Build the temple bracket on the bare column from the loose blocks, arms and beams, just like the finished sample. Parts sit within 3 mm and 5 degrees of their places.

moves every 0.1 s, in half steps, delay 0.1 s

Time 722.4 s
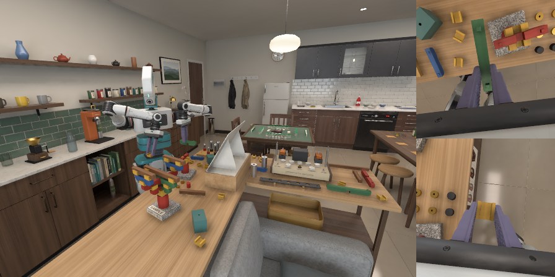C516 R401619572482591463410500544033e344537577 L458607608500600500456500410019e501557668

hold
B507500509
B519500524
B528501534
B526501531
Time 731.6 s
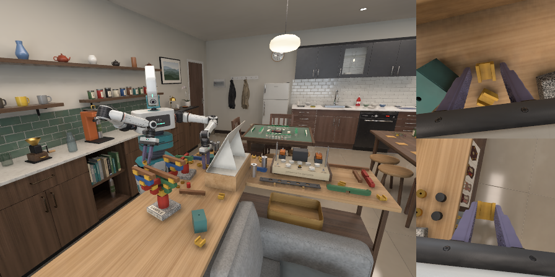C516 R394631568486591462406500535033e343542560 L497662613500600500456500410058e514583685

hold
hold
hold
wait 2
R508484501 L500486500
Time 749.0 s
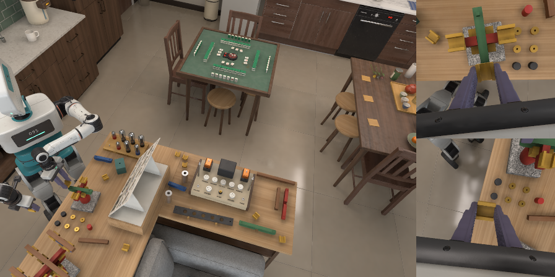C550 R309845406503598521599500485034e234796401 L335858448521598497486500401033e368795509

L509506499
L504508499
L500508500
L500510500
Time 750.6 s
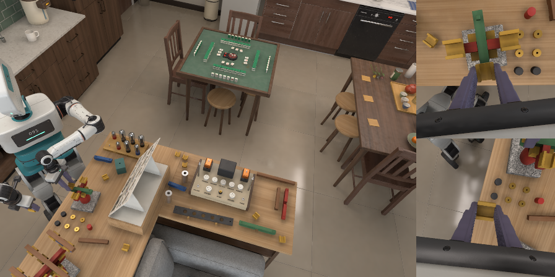C550 R309845406503598521599500485034e234796401 L337862448521598497486500401046e369797509

hold
L500492500
L500478500
R509500506 L501458502499502498500
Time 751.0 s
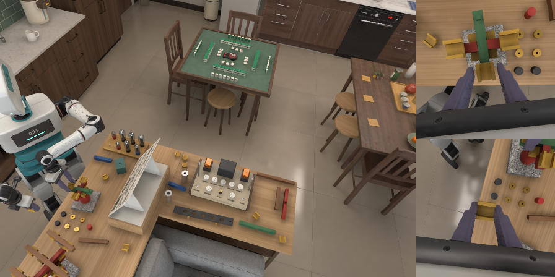C550 R309845406503598521599500485034e234795401 L337861448521598497486500401046e368796509

R527500516 L504436509498504497500
R550502529 L515440538498514494500
R572502544 L533464576500528488500
R592502557499500498500 L544492600497536485500
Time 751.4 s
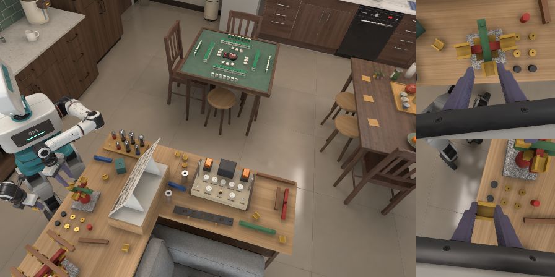C550 R317846410502598521599501485034e244795403 L339849453525597494477500403046e373789517

R604502564 L545510605493540483500
R608504566 L538522595495536484500
R609506565 L529530574497528488500
R604512561 L520534552498520494500
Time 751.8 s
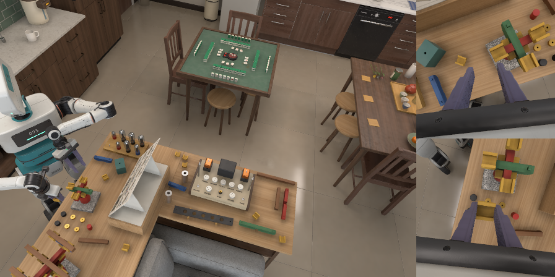C550 R337846423502598521599501486034e261794410 L347851473532593482453499412046e382791534

R596518555 L510532529499512496500
R576526543 L504522514501506497500
R549536528
R528536513 L500502500
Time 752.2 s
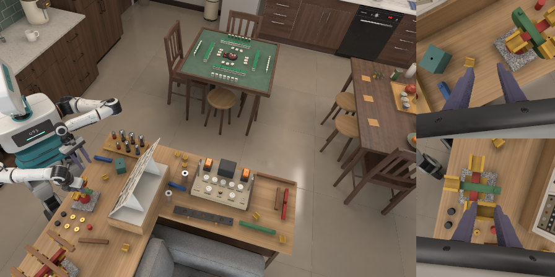C550 R359851436502598521599501486034e283798427 L350857481534591477444500417046e386795543

R511526502499498498500
R502514499
R500504500500500500500
hold
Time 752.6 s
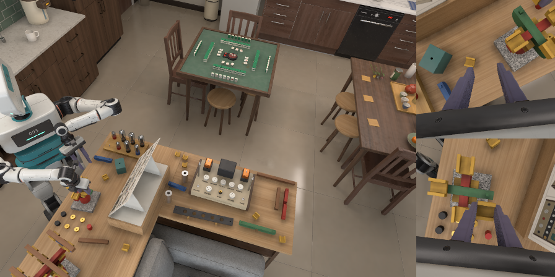C550 R361856437503598520599500486034e284800428 L350858481534591477444500417046e386795543

hold
R502504513
R504508528
R505512533
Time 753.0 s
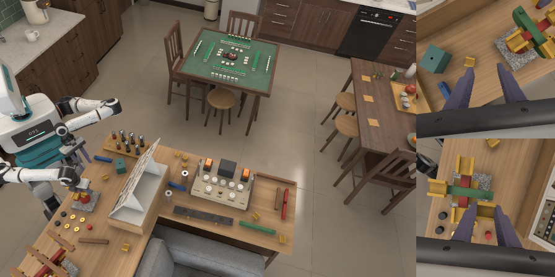C550 R361857439503598520599500486034e285800428 L350857481534591477444500417046e386795543

R505512526
R502510518
R501508509
R499506503
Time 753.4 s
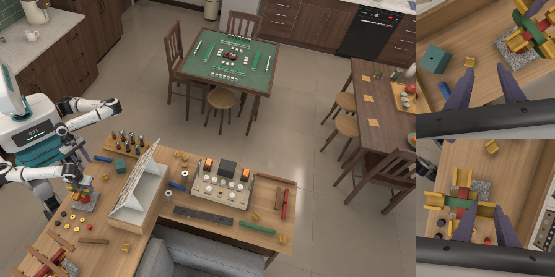C550 R362859444503598520599500486034e285801429 L350857481534591477444500417046e386795543

R500506500
R500510500e499500498
R500512500e499500498
R500510500e499502498
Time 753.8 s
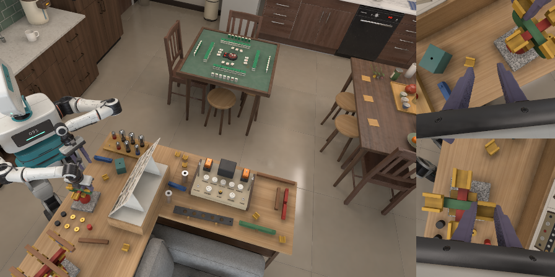C550 R362861444503598520599500486034e285801428 L350857481534591477444500417046e386795543

R500510500e499504498
R500506500
hold
hold
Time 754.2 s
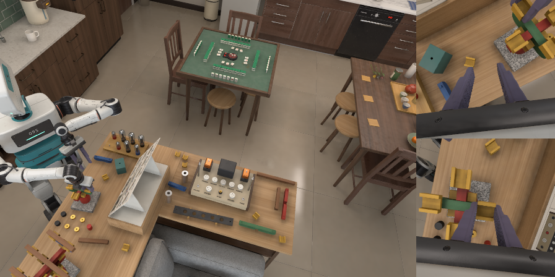C550 R362863444503598520599500486034e285802428 L350857481534591477444500417046e386795543

R500500500500500500513
hold
hold
hold
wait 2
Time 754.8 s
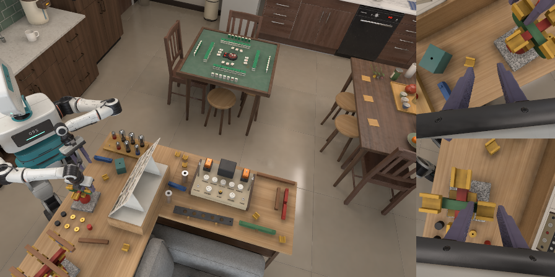C550 R362863444503598520599500486047e285802428 L350857481534591477444500417046e386795543

R500492500 L504496495
R500476500 L511486488
R499456496502504499500 L520474480
R494436487502512499500 L531466470e497484507
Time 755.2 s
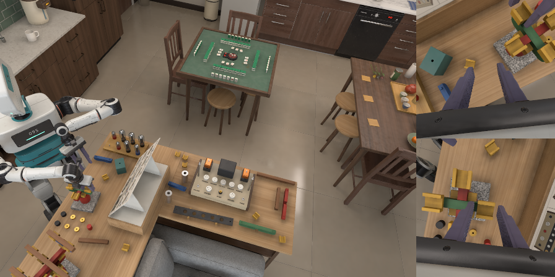C550 R362857444503598521599500485047e285799428 L353854478534591477444500417046e386794544

R481438460504530499500 L533462466
R465466420506550498500 L530462469
R450494394509566496500 L523470473
R439512392511578495500 L517478479
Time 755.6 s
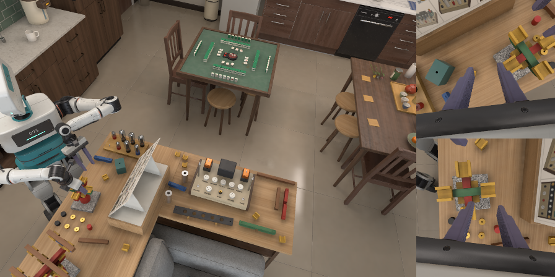C550 R355849429513597522587499451047e272796416 L359847471533592478444500417046e385791544

R426520405510582493500 L510486489
R411520422509584492500e352500434 L504494495
R399520437506582491500e342498453
R392518451505578490500
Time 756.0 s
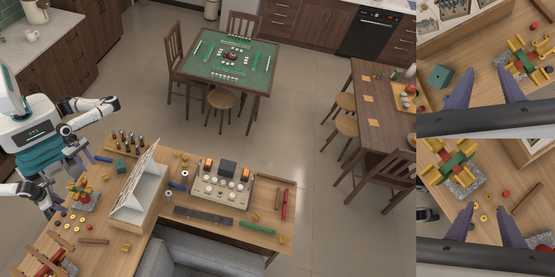C550 R339853412530594515547499412047e248797404 L361845470533591477444500417046e385791543

R397518467505566492500
R412514479504550495500
R431512486501536497500 L501502502
R451508491502524499500
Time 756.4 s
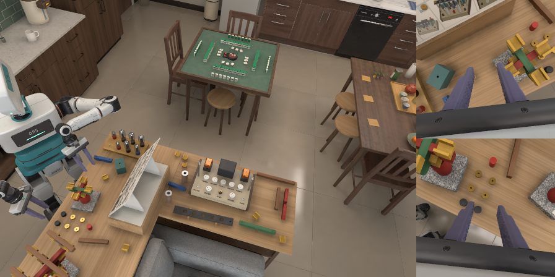C550 R316857404541591500500499400047e214799401 L361845470534591477444500417046e385791543

R471504495500512500500
hold
R499502498501500502500
hold
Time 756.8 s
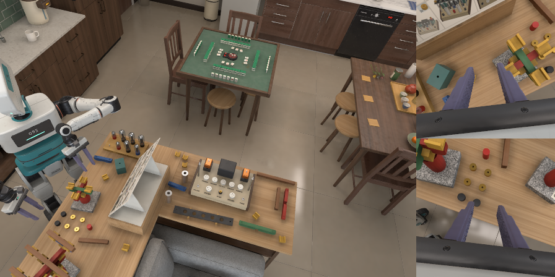C550 R312857404541591498494500400047e210800401 L361845470534591477444500417046e385791544

hold
B498500502
B491500510
B482500521
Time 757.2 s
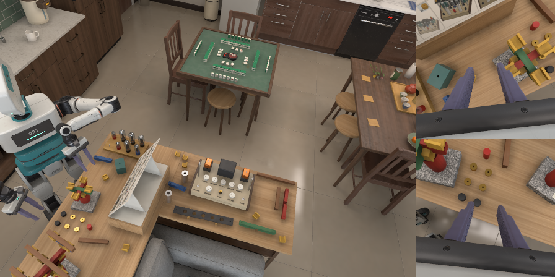C550 R313858405541591499496500400047e210800402 L361845472534591478445500417046e383791546

R499498506 B474499532
L499498506 B466499542
R501498502 B458498551
B451497558
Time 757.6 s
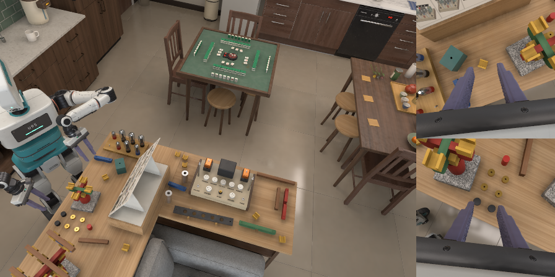C550 R317858423540591504508500400047e216800406 L356845495536591482456500410046e369791572

B446497565
L498498501 B442497570
R501500502 B440496574
B438495576
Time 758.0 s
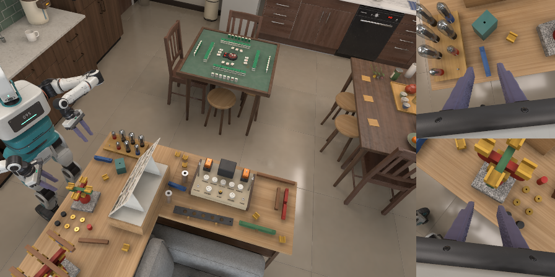C550 R319857455539591512530500404047e223800416 L341845534539591490476500403046e338791611

B437495576
B438496575
B441496572
B445496568
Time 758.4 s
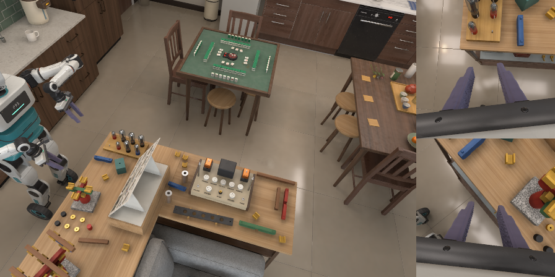C550 R312857488535591521551500414047e229800428 L315845570541591499499500400046e294791644

B450497562
B455498554
R501500497 B462498546
B470499537
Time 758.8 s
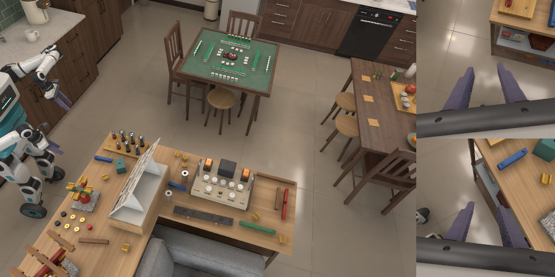C550 R302857511531591526565500424047e231800438 L292845592540591506517500401046e258791662

B478499527
L503502498 B487500516
R501502497 L502500496 B496500507
B505500507
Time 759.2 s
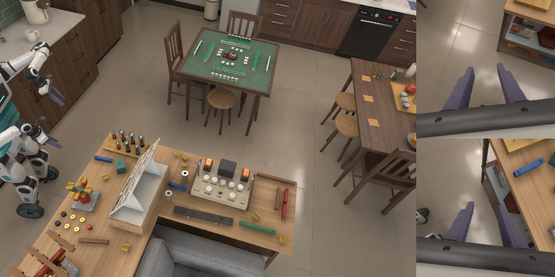C550 R299857518529591528569500428047e231800441 L283845598540591509522500402046e246791666

B513500515
B521501525
R502502503 L502502503 B529501535
L502502503 B537502545
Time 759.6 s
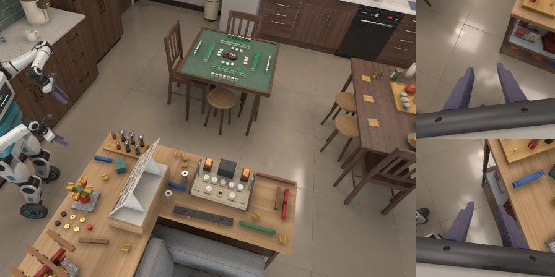C550 R310857527527591530574500433047e249800446 L289845606539591512529500404046e247791671

R504502502 B544502553
B550503559
L501502502 B554503565
B558504570
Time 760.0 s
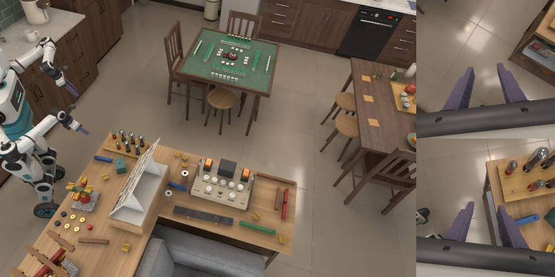C550 R337857555521591535585500448047e291800464 L302845629536591519546500411046e248791685

L499500503 B561504574
R499500503 B564504577
B564505578
B564505577
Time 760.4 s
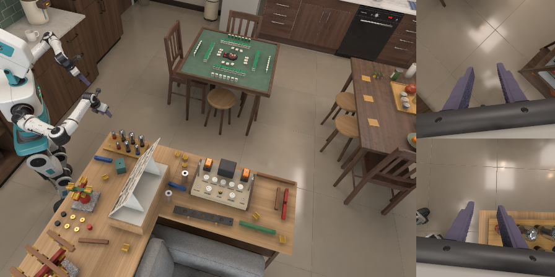C550 R362858598512591539595500469047e339800498 L311845661531591527566500425046e245791703

R498498501 B562505575
B560504572
B556503567
B551503562
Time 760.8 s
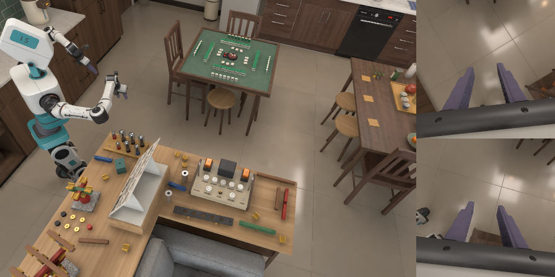C550 R377857643503591540600500492047e376800540 L312845693524591533581500441046e239791719

L499500498 B546503555
R499498498 B540502548
B532501539
B524500530
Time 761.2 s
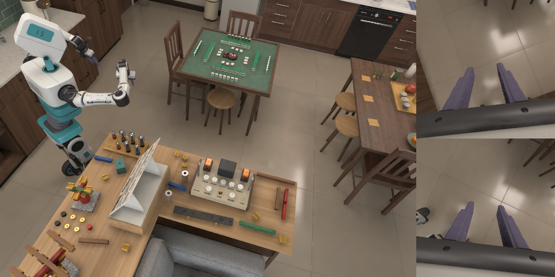C550 R380858675497592540600500507047e395800573 L309845715519591536589500454046e232791729

R499498496 L499498496 B516500520
B508500510
B504500501
L501498497 B506500495
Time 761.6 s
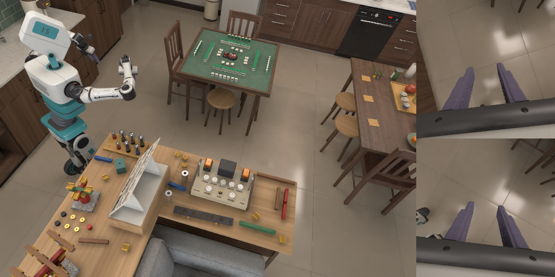C550 R381857682496591540599500511047e399800582 L307845719517591537591500458046e231791732

B511500492
R503502501 B518500488
B524499484
B530499481
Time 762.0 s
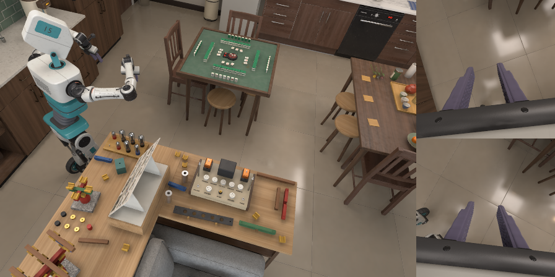C550 R386857683497591541600500508047e401800582 L314845723518591536589500455046e237791736

B535499478
B540499474
B544499470
L503500501 B548499467
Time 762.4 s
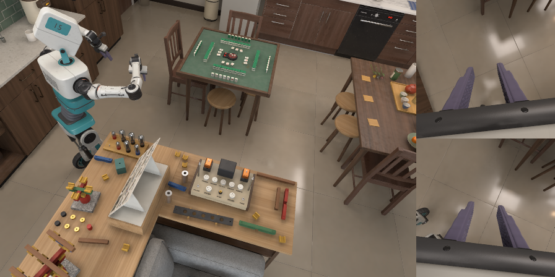C550 R404857687500591541600500499047e411800585 L336845733521591535585500447046e262791754

B552499465
B557498462
B560498460
R502502499 B563497458
